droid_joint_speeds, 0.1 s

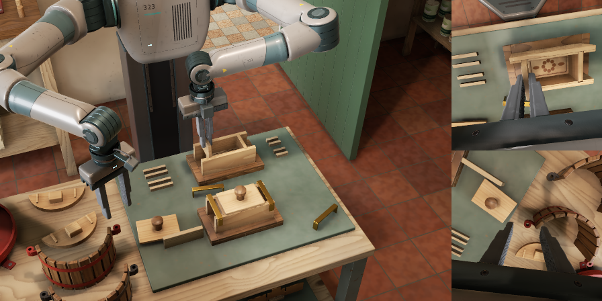R joints 99 44 -97 85 -84 89 -162, 680 -314 180, 0 1 -100, 39 -92 0, 50. L joints 98 15 -99 115 94 -83 99, 476 -8 129, 0 4 -100, 0 100 4, 9. Torso joints 658. Base. Camera 1673 -408 1247, -69 26 -68, 36 93 0

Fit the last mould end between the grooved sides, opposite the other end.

[0.00, 0.01, 0.00, 0.00, 0.00, 0.00, -0.01, 0.61, -0.14, -0.03, -0.10, -0.03, -0.18, 0.07, 0.02, 1.00, 0.000, 0.000, 0.000, 0.00]
